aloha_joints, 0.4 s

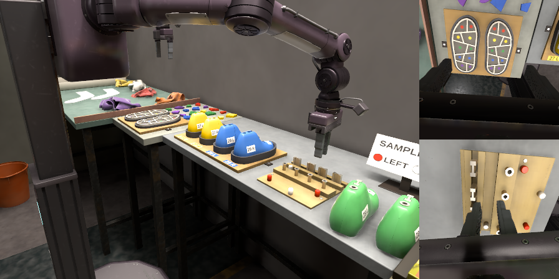R joints 89 57 -111 58 -71 11 -7, 524 -503 108, -1 1 -100, -99 -17 0, 23. L joints 144 51 -143 98 -79 29 125, 482 357 329, 0 0 -100, 0 -100 0, 110. Torso joints 870. Base. Camera -178 -926 430, 55 76 -35, 81 -59 0
[2.505, 0.890, -2.488, 1.705, -1.386, 0.509, 2.174, 1.00, 1.550, 0.998, -1.929, 1.015, -1.243, 0.192, -0.121, 0.21, 0.870, 0.000, 0.000, 0.000]

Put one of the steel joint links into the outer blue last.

[2.511, 0.891, -2.488, 1.707, -1.391, 0.511, 2.172, 1.00, 1.444, 0.729, -2.093, 0.491, -1.168, 0.471, -0.128, 0.21, 0.868, 0.000, 0.000, 0.000]
